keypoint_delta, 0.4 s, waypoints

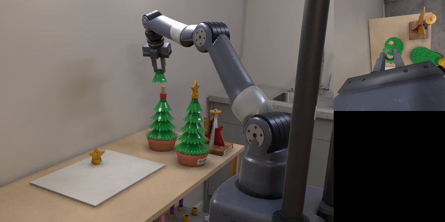R -23 223 1640, 13 90 42, 95 0 -31, 25. Base. Camera 588, 1 24 97, 100 -3 0

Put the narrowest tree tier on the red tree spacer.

R518537537524499493477499509 B500500500
